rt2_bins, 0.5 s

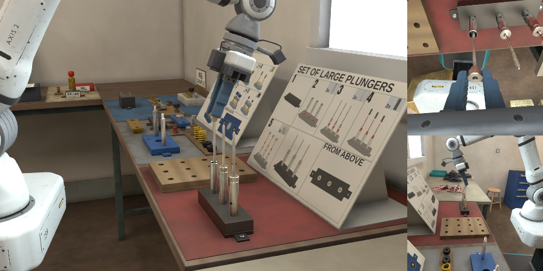R 519 -7 202, -37 -7 -93, 19 -98 0, 19. Camera 403 -899 392, 10 96 -26, 99 -11 -2

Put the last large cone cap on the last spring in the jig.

0 128 128 72 128 128 128 255
